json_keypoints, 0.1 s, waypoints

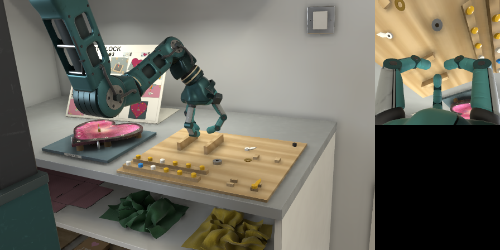R 469 -55 931, 0 0 -100, -57 82 0, 30, tips 0 -24 136, 20 12 136, -20 12 136. Base. Camera -411 -641 1314, 77 55 -32, 56 -82 -7
{"arm": {"points": [469.5, -55.0, 1050.9, 483.3, -75.6, 930.8, 454.6, -34.1, 931.0], "thumb": [0.0, -23.9, 136.2], "index": [20.2, 11.7, 136.3], "middle": [-20.3, 11.7, 136.4]}, "base": [0.0, 0.0, 0.000]}

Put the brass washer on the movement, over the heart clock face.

{"arm": {"points": [475.6, -94.0, 1040.5, 487.2, -116.9, 920.5, 463.1, -71.9, 920.5], "thumb": [0.0, -23.7, 136.1], "index": [20.3, 12.1, 136.5], "middle": [-20.3, 12.2, 136.6]}, "base": [-0.5, 0.0, 0.000]}
